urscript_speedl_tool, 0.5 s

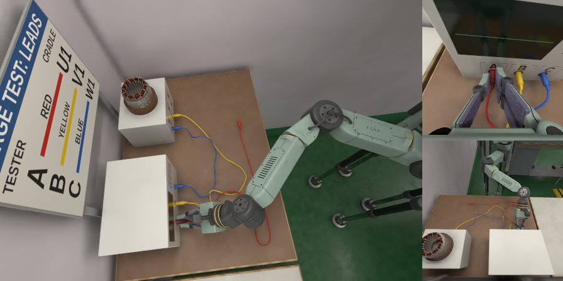R -124 753 61, -77 63 -4, -12 -9 99, 12. Base. Camera 1660, -5 91 42, 100 5 0

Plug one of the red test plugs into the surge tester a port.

speedl(in_tool([0.000, 0.000, 0.000, 0.01, 0.01, 0.00]), a=5)
rq_move(208)
set_base([0.000, 0.000, 0.000])
